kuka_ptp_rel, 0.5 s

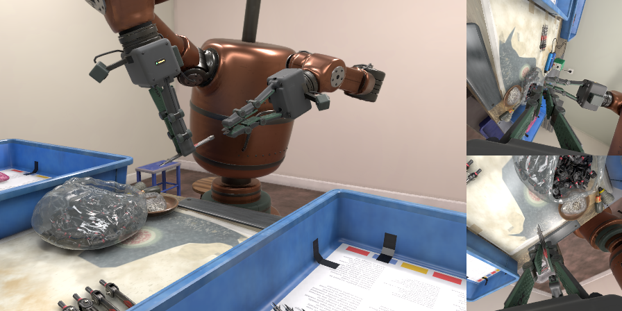R joints -44 127 42 75 144 -80 88, 566 -550 171, 3 37 -93, -100 7 0, 12. L joints 94 7 -64 77 91 -32 76, 575 -438 197, -6 -92 -40, -1 -40 92, 10. Torso joints 235. Camera 1136 -856 289, -79 58 -21, 59 81 1

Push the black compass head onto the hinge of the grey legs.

R: PTP_REL {A1 0.11, A2 -0.09, A3 -0.02, A4 0.10, A5 -0.07, A6 -0.03, A7 0.07}
R: GRIP(0.0)
L: PTP_REL {A1 0.03, A2 -0.78, A3 0.10, A4 -0.90, A5 0.10, A6 0.22, A7 -0.86}
L: GRIP(0.0)
